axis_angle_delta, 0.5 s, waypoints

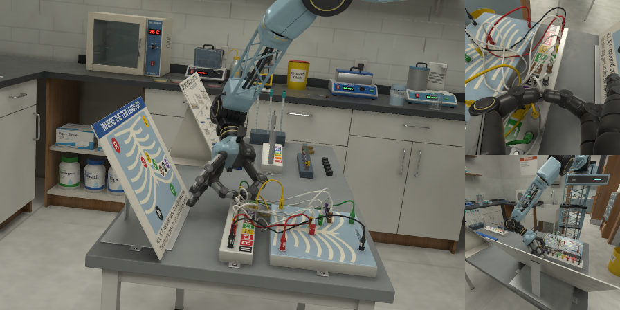R 670 -204 859, -4 77 -63, 100 5 0, 3, tips 0 -16 156, 30 113 166, 0 10 158, -30 113 166. Camera 908 1137 1298, -15 -96 -24, -99 13 9

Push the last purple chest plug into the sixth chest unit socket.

position: -0.1 -1.5 5.0; rotation: 0.60 -0.58 0.55 0.2; gripper: 4.8; thumb: 0.0 -2.1 0.2; index: 0.0 1.2 -1.0; middle: 0.0 2.5 0.2; ring: 0.0 1.4 -1.1
